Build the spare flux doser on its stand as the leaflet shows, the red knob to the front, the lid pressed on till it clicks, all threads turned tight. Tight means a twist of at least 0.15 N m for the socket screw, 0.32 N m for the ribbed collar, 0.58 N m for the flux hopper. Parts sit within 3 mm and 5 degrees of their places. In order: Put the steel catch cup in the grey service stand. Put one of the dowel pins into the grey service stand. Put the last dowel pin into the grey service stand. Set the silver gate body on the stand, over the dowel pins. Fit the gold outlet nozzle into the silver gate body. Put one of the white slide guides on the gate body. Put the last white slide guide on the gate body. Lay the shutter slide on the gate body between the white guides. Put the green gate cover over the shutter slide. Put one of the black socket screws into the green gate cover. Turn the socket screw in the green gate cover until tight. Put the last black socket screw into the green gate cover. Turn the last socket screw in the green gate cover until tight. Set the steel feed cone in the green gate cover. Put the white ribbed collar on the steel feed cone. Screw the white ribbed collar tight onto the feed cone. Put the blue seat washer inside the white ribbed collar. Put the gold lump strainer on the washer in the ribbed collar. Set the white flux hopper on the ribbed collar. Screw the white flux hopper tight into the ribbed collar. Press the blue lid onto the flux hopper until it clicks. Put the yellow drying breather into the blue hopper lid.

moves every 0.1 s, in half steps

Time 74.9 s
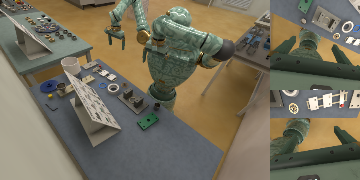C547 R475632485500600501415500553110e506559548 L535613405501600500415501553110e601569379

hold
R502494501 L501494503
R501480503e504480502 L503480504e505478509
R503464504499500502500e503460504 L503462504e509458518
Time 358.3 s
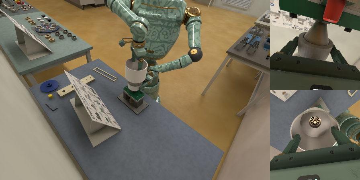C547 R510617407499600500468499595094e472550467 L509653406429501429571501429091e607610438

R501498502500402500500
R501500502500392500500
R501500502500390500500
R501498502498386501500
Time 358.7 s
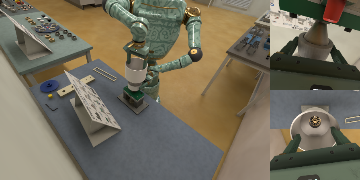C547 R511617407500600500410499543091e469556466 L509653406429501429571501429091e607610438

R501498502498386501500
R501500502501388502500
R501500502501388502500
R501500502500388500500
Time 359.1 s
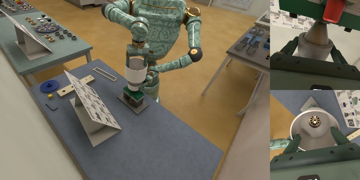C547 R511617407499600500407499463091e467563465 L509653406429501429571501429091e607610438

R501498502500386500500
R501500502500388500500
R501500502500386500500
R501500502498386501500
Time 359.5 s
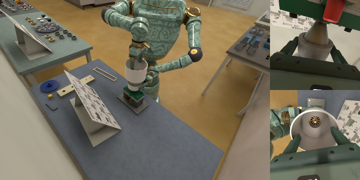C547 R511617407500600500463500407091e467570464 L509653406429501429571501429091e607610438

R501498502498388501500
R501498502499388503500
R501500502501388502500
R503500501500386500500
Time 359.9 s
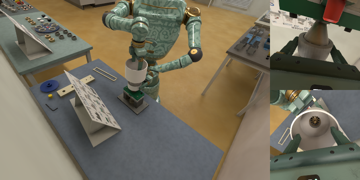C547 R511617407499600500533500406091e468575464 L509653406429501429571501429091e607610438

R501498502500388500500
R501498502498388501500
R501500502498398501500
R501500502500412500515
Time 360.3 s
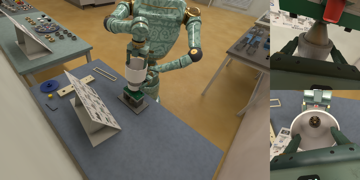C547 R511617407500600500594500466091e469581464 L509653406429501429571501429091e607610438

R501500502500446500500
hold
hold
R500500500500508500506
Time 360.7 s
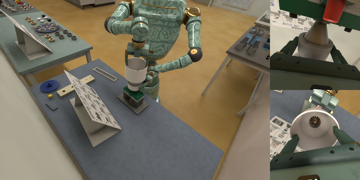C547 R511617407500600500599500489104e470583464 L509653406429501429571501429091e606610438

R500500500500540500500
R501500502500576500500
R501500502500600500500
R501500502500608500500
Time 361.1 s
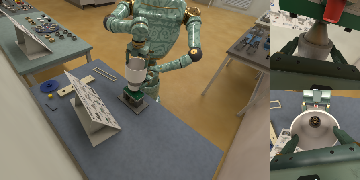C547 R511617407500600500585500447105e469579464 L509653406429501430570501429091e607610438

R500500500500612500500
R500500500500612500500
R501500502500614500500
R501500502500614500500
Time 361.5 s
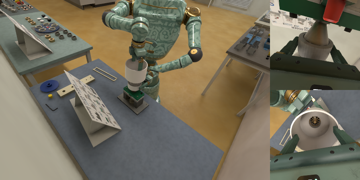C547 R511617407500600500520500402105e467573464 L509653406429501429571501429091e606610438

R501500502500614500500
R501500502500612500500
R501500502500612500500
R501500502500614500500
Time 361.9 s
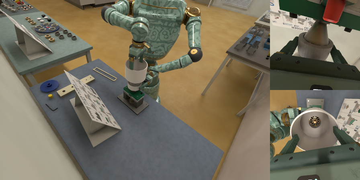C547 R511618407499600500442499419105e467566465 L509653406429501429571501429091e607610438

R501500502500612500500
R501500502500614500500
R501500502500612500500
R501500502499612498500
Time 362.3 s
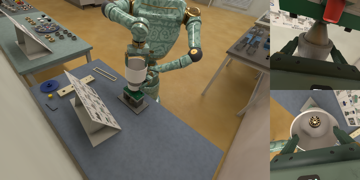C547 R511618407499600500401499487105e468560465 L509653406429501430570501429091e607610438

R501500502499612498500
R501500502499612498500
R500500500500614500500
R500500500500612500500
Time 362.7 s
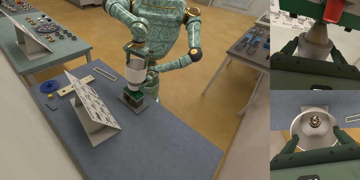C547 R511618407499600500423499563105e470555466 L509653406429501429571501429091e607610438

R501500502499602498500
R501500502497586499500
R501500502498552501500
hold
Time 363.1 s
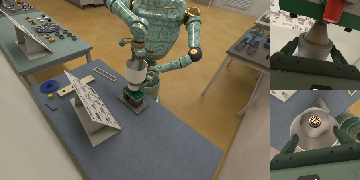C547 R511618407499600500472499596105e472550467 L509653406429501430570501429091e607610438

R500498500 L501498502500500500500
hold
R500498500500498500490
R500498500500498500490
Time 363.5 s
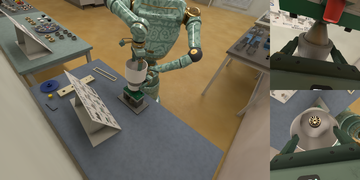C547 R510618407499600501473499596100e472551467 L509653406429501429571501429091e607610438

R500498500498500501490
R501498502498500501497
R501498502500494500500
R501500502500460500500
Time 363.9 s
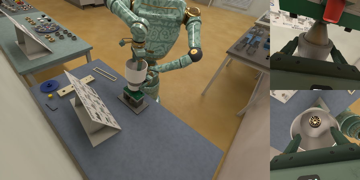C547 R511618407499600500473500596090e472551467 L509653406429501430570501429091e607610438

R501500502500424500500e491514499
R501500502500400500500
R501498502500392500500
R501498502500388500500
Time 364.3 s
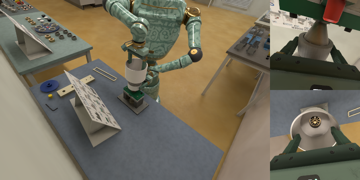C547 R511618407499600500420499560092e469555466 L509653406429501430570501429091e607610438

R501500502500386500500
R501500502500386500500
R501500502500388500500
R501500502499386503500
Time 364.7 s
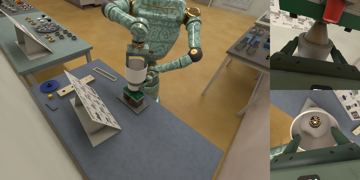C547 R511618407500600500402500483092e467562465 L509653406429501430570501429091e607610438

R501500502499386503500
R501498502500388500500
R501498502500386500500
R501500502500386500500
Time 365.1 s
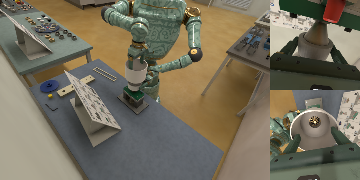C547 R511618407500600500446500416092e467568465 L509653406429501430570501429091e607610438

R501500502501388502500
R501500502501386502500
R503498501498386501500
R501498502500388500500
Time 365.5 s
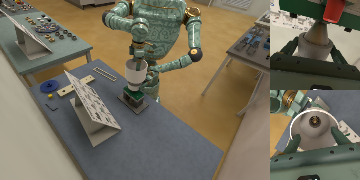C547 R511618407499600500524500403092e468574464 L509653406429501430570501429091e607610438

R501500502500388500500
R501500502500386500500
R501500502498386501500
R501498502498388501500
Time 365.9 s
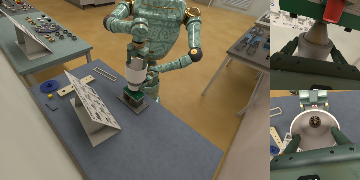C547 R511618407500600500587500451092e469580464 L509653406429501430570501429091e607610438

R501498502500390500500
R501498502500398500500
R501500502500412500514e506510498
R501500502498446501500
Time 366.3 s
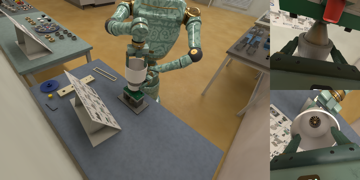C547 R511618407500600500598500522094e471584463 L509653406429501430570501429091e607610437

hold
hold
R500500500501506502506
R500500500501538502500
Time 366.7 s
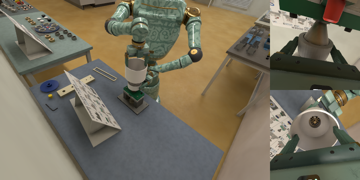C547 R511618407500600500596500529105e471584463 L509653406429501430570501429091e607610437

R501500502500576500500
R499500503500600500500
R501500502500610500500
R501500502501612502500
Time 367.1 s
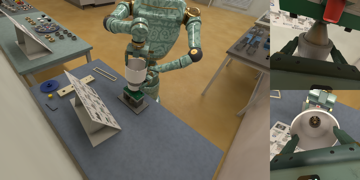C547 R511618407500600500594500467105e468579464 L509653406429501430570501429091e607610437

R501500502500612500500
R501500502500612500500
R501500502500614500500
R500500500502614499500
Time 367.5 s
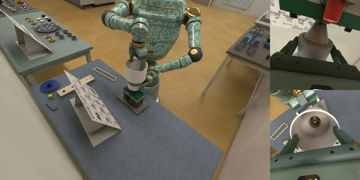C547 R511618407499600499540500408105e467573464 L509653406429501430570501429091e607610437

R500500500500612500500
R501500502500612500500
R501500502500612500500 L501498502
R501500502500612500500
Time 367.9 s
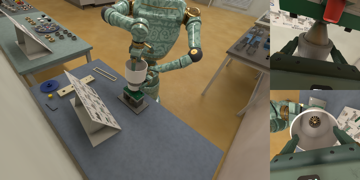C547 R511618407499600500461499408105e467567465 L509653406429501430570501429091e607610437

R501498502500610500500
R501498502500612500500
R500498500500612500500
R500498500499610498500
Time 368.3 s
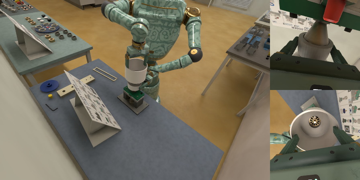C547 R511619407499600500406499465105e468561465 L509653406429501430570501429091e607610437

R501498502499610498500
R503498501500612500500
R502498499500610500500
R500498500499602498500
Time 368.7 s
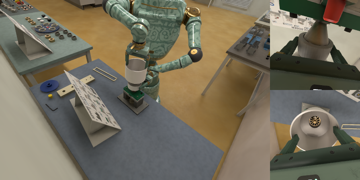C547 R511619407499600501406499534105e470555466 L509653406429501430570501429091e607610437

R500498500497588499500e510472505
R500498500497554499500
hold
R500498500499510498500
